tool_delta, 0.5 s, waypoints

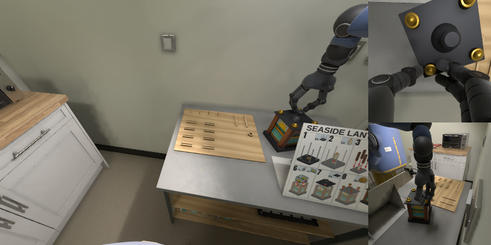R 569 422 566, 0 100 0, -97 0 25, 23, tips 0 -24 176, 15 22 178, -15 22 178. Base. Camera 612, 0 68 74, 100 1 0

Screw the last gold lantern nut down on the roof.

R500500500500500386501t500500500i500501500m500500500 B500500500
